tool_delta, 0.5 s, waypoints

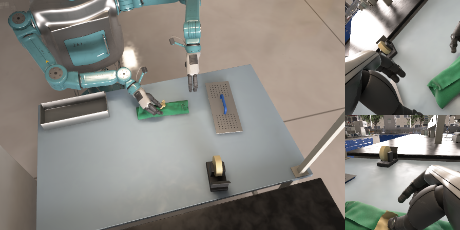R -63 1069 778, 72 70 -4, 11 -17 -98, 20, tips 12 20 125, 15 67 125, 7 44 74. L 72 962 849, 0 100 0, -11 0 99, 72, tips 15 -3 124, 22 -90 126, 4 -91 126. Base. Camera 1935, -1 82 57, 100 1 0

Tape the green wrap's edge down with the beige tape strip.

R491501509500500500494t502507499i500500500m500500500 L500500500t500500500i500500500m500500500
